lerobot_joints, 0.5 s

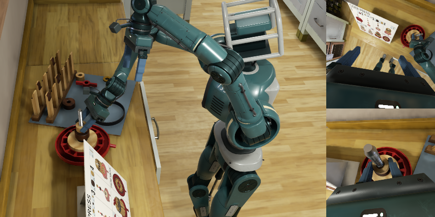R joints 102 22 -114 88 -121 43 68, 633 -39 1089, 67 24 -71, 33 -94 -1, 42. L joints 153 3 -129 53 -45 111 -139, 459 126 1473, 18 29 -94, 20 -95 -26, 110. Torso joints 502. Base. Camera 591 1136 2239, -17 -72 -67, -98 17 7
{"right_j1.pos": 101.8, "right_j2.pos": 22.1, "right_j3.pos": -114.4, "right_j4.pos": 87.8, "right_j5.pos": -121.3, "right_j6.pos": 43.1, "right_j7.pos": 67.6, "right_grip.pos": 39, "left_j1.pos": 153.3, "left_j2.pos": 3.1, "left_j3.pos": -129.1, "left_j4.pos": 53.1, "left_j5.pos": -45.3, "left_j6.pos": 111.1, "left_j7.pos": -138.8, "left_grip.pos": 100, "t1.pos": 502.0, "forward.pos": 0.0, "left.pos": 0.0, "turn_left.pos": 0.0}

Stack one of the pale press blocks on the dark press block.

{"right_j1.pos": 100.7, "right_j2.pos": 21.8, "right_j3.pos": -114.5, "right_j4.pos": 87.3, "right_j5.pos": -122.5, "right_j6.pos": 42.9, "right_j7.pos": 68.1, "right_grip.pos": 30, "left_j1.pos": 153.3, "left_j2.pos": 3.1, "left_j3.pos": -129.1, "left_j4.pos": 53.0, "left_j5.pos": -45.3, "left_j6.pos": 111.1, "left_j7.pos": -138.9, "left_grip.pos": 100, "t1.pos": 502.0, "forward.pos": 0.0, "left.pos": 0.0, "turn_left.pos": 0.0}
